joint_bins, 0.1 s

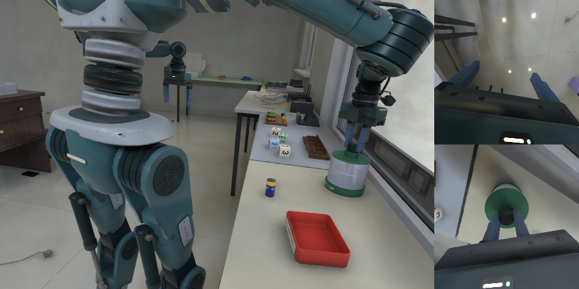R joints 28 63 -37 82 67 -81 -141, 431 -473 141, 0 0 -100, -50 -87 0, 28. L joints 47 40 -57 95 59 -94 44, 463 218 168, 0 0 -100, 0 100 0, 110. Torso joints 494. Base. Camera -394 -492 369, 82 48 -33, 52 -85 6

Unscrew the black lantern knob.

129 127 128 127 128 127 127 0 128 128 128 128 128 128 128 255 128 128 128 128
